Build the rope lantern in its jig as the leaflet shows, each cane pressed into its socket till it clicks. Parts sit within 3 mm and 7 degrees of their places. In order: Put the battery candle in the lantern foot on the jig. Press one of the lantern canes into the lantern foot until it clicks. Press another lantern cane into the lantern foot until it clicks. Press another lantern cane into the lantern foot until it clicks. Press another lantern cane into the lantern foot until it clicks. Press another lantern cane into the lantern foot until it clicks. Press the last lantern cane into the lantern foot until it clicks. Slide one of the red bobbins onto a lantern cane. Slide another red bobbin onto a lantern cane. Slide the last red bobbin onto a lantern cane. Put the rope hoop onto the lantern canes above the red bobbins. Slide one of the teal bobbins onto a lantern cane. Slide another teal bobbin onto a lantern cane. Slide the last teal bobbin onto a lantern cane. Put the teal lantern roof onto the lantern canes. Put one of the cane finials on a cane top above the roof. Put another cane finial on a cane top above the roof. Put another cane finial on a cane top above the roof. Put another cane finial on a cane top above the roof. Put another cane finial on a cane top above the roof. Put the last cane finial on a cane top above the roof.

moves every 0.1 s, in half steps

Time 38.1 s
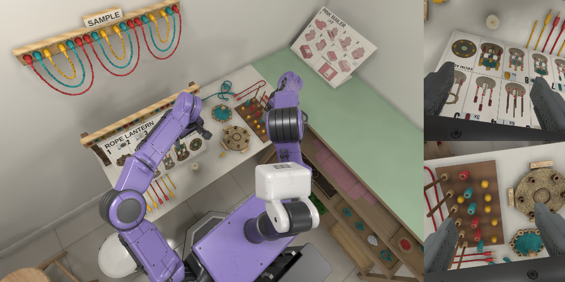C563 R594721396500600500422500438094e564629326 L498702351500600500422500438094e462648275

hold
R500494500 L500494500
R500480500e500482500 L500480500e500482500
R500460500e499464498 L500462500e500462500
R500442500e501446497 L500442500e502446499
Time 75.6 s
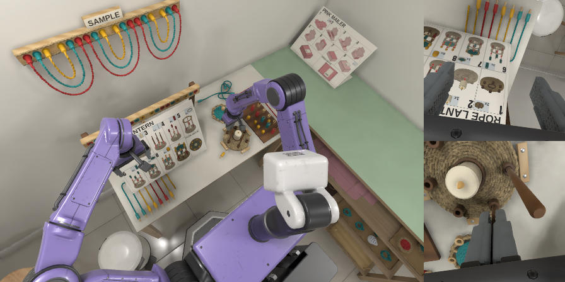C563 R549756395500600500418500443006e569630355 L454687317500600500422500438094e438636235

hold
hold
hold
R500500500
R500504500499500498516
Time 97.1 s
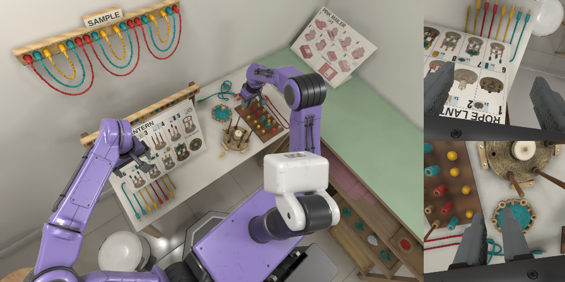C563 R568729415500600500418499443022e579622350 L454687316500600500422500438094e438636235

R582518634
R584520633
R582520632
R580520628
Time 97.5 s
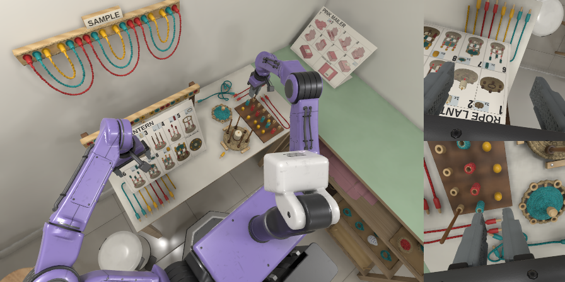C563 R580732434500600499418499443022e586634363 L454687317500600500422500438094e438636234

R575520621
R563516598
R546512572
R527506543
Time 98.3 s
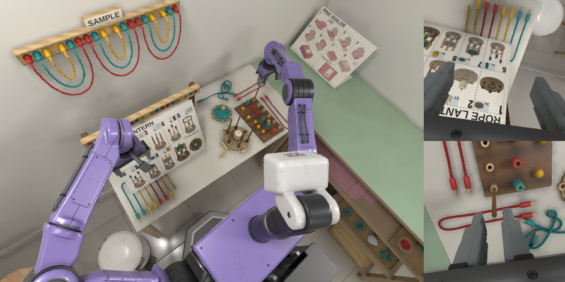C563 R591735453500600500418500443022e592652374 L454687317500600500422500438094e438636235

hold
R500514500
R500532500
R500558500
R500580500
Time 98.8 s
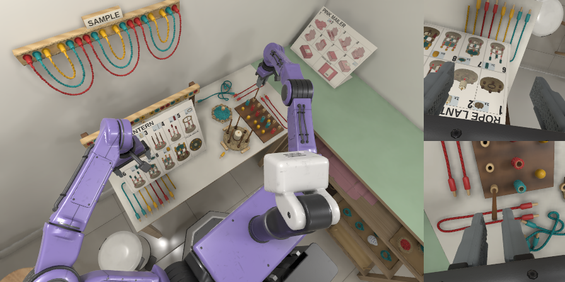C563 R591738453500600500418500443022e592654375 L454687317500600500422500438094e438636235

R498594501
R498600501
R501588502
R500570500
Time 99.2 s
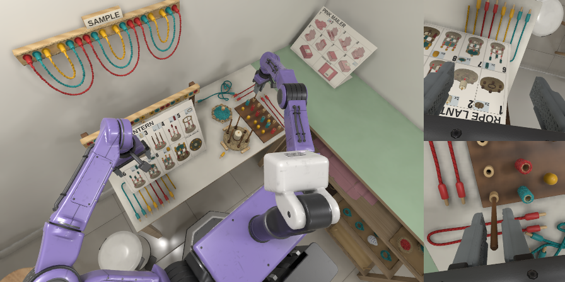C563 R591752453500600500418500443022e591663377 L454687317500600500422500438094e438636235

R502544499
R500524500
R500510500
R500502500500500500478
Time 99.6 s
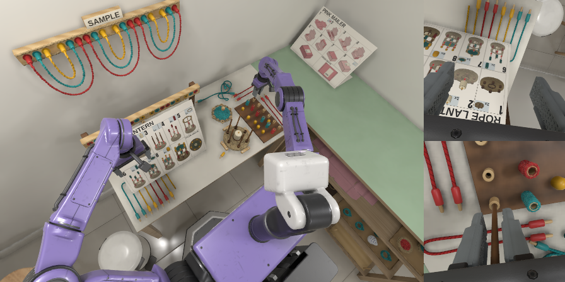C563 R591758453500600500418500443022e591667378 L454687317500600500422500438094e438636235

hold
R500500500
hold
R500498500
R500488500
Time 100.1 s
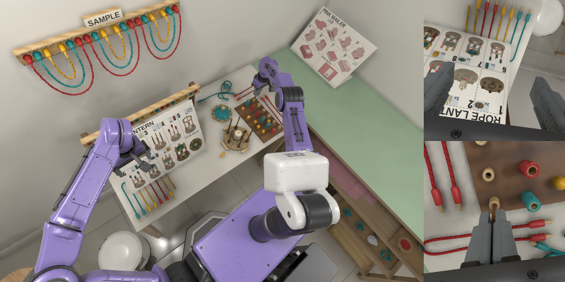C563 R591758453500600500418500443006e591667378 L454687317500600500422500438094e438636235

R499472498
R496442491
R492420478
R481420443e484380463
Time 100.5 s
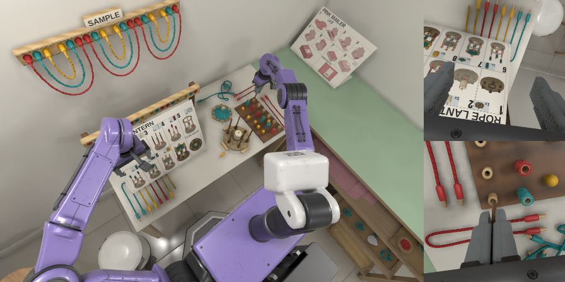C563 R591750452500600500418500443006e591661376 L455687317500600500422500438094e438636235

R471436406
R462456377
R461468361
R460478355
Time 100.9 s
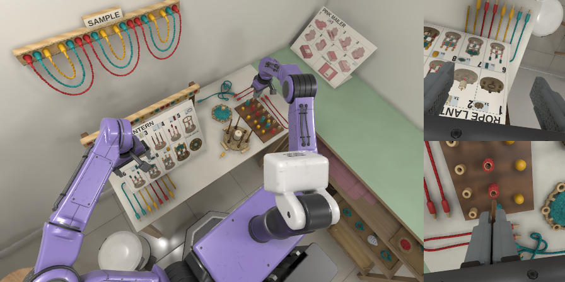C563 R585743436500600501418500443006e587641369 L454687317500600500422500438094e438636235

R460486353
R458494353
R456502354
R457510358
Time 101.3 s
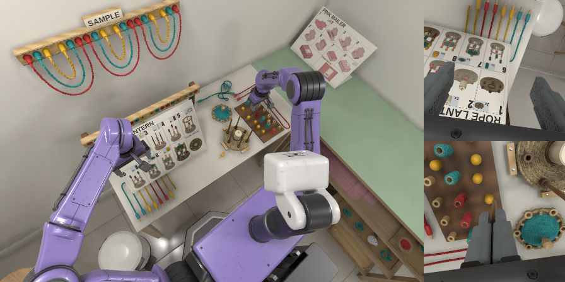C563 R579742415500600500418500443006e584628358 L454687317500600500422500438094e438636235

R462516369
R469516394
R477512423
R487508454
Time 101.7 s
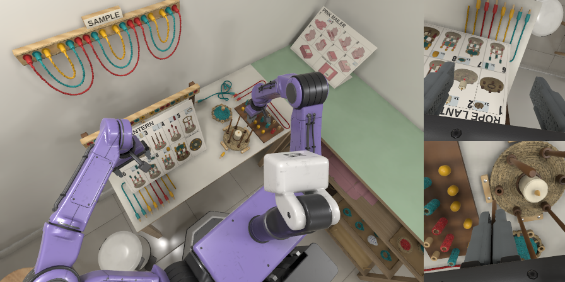C563 R574744399500600500418500443006e580622350 L454687317500600500422500438094e438636235

R493504477500500500500
hold
hold
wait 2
R500512500
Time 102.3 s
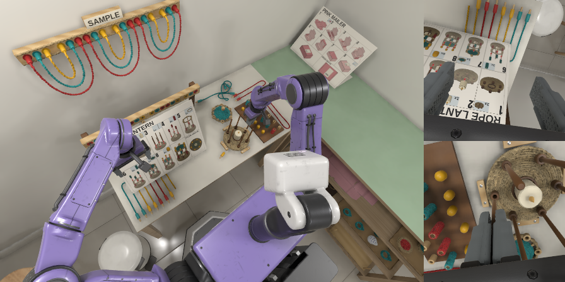C563 R574744397500600500418500443006e580621349 L454687317500600500422500438094e438636235

R499524498
R497538499
R498544501
R498546501
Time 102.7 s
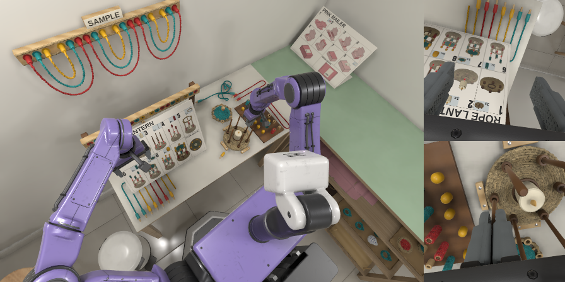C563 R573749397500600500418500443006e579623352 L454687317500600500422500438094e438636235

R500544500
R500542500
R500542500
R500538500
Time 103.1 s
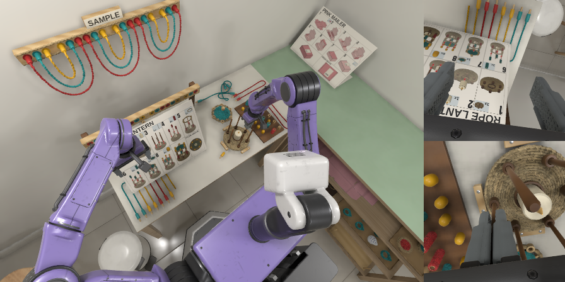C563 R573754397500600500418500443006e578627356 L454687317500600500422500438094e438636235

R501542497
hold
R502534499
hold
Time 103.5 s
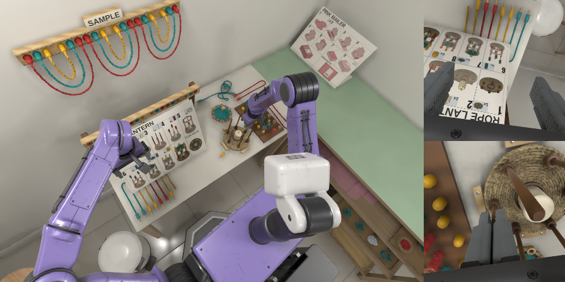C563 R573756397500600501418501443006e578628357 L454687316500600500422500438094e438636235

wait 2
R500530500
R500528500
R500520500
R499512498
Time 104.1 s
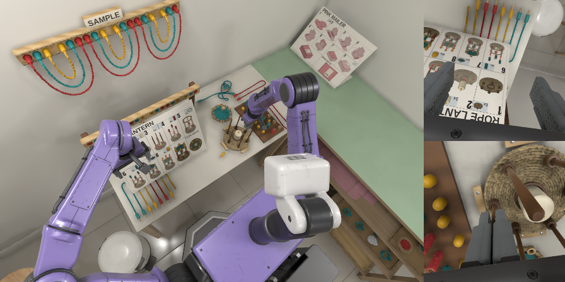C563 R573756397500600501418501443006e578628357 L454687316500600500422500438094e438636235

R499502498
R499494498
R499492498
hold
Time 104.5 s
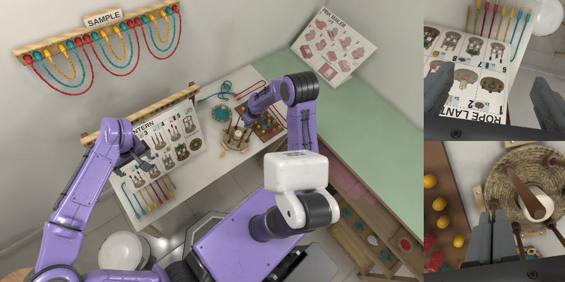C563 R573756397500600500418500443006e578627356 L455687317500600500422500438094e438637235

hold
hold
hold
hold
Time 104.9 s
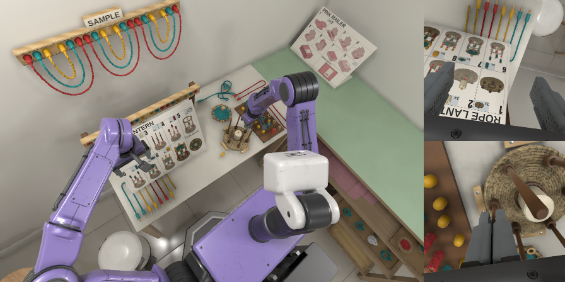C563 R573755397501600501418501443006e578627356 L454687317500600500422500438094e438636235

R499500498
R499504498498500501516
hold
R499504498
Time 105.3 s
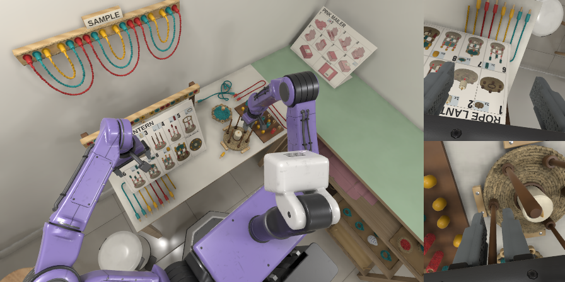C563 R573756397500600500418500443022e578627356 L454687317500600500422500438094e438636235

hold
R500500500
R500488500
R500470500
R500438500
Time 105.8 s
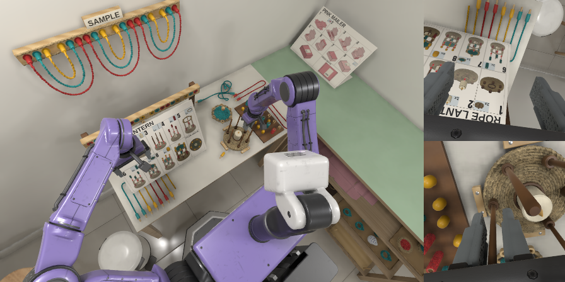C563 R573755397500600500418500443022e578627356 L454687317500600500422500438094e438636235

R500404500
R500376500e510434419
R507366506500500500503e513436416
R523398534
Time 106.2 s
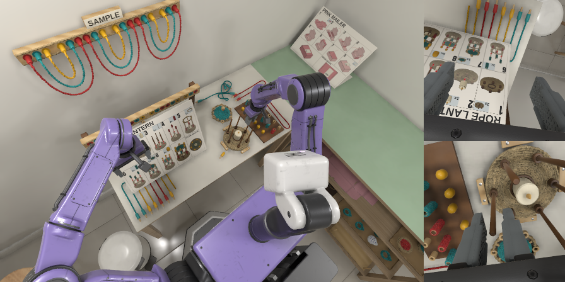C563 R573739397500600500418500443025e580618346 L454687317500600500422500438094e438636235

R546446566
R563502594
R572544607500500500503
R572576607
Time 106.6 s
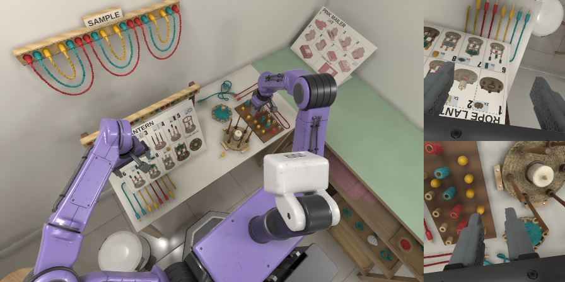C563 R580734408500600500418500443028e584620349 L454687316500600500422500438094e438636235

R570594600
R561604588
R554606576
R541590559
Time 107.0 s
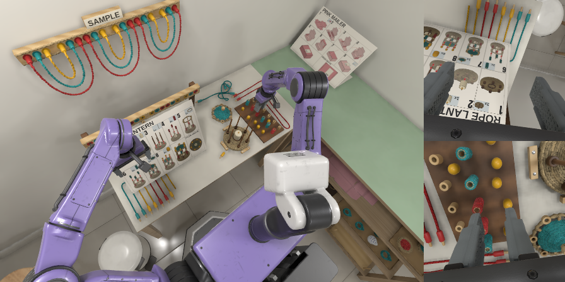C563 R589748422500600499418499443028e589633363 L454687317500600500422500438094e438636234

R531570544502500499503
R519542527
hold
hold
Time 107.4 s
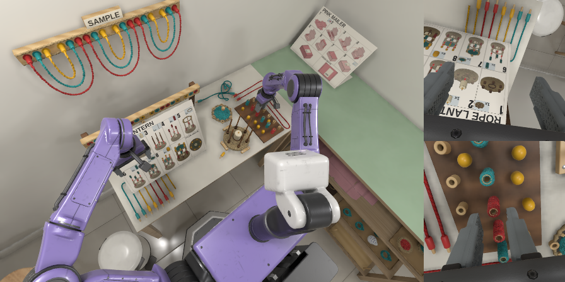C563 R593757427500600500418500443031e591641369 L455687317500600500422500438094e438636235

hold
hold
hold
hold
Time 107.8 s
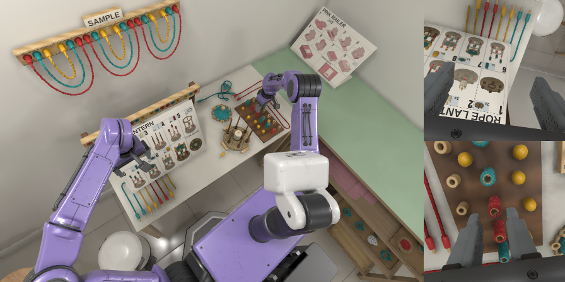C563 R594757427500600500418500443031e591642369 L454687317500600500422500438094e438636235

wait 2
R499512498
R500526500
R500538500
R500540500
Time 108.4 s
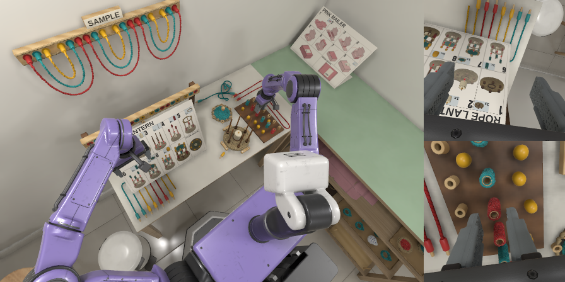C563 R594760427500600500418500443031e591643370 L454687317500600500422500438094e438636235

R500530500
hold
hold
R501502497500500500483
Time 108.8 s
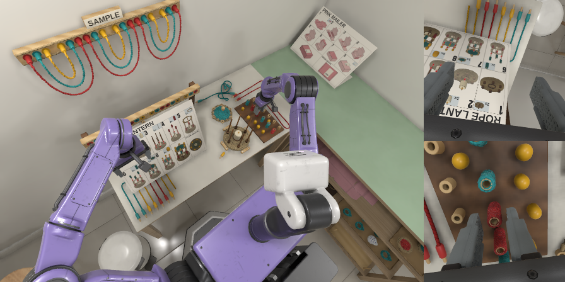C563 R593763427500600500418500443031e591646371 L454687317500600500422500438094e438636235

hold
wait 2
R500498500
R500488500500500500495
R500470500
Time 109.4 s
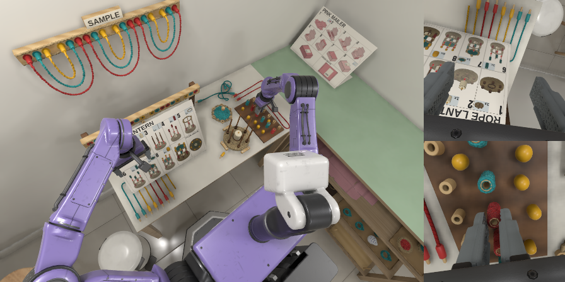C563 R594763427500600500418500443017e591646371 L454687317500600500422500438094e438636235

R496436495
R491406486
R479386467
R468378444
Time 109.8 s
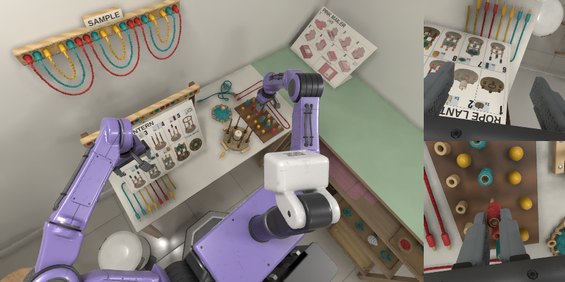C563 R593752426500600500418500443017e591637367 L455687317500600500422500438094e438636235

R456382423
R448388408e467400401
R443396400
R442400396
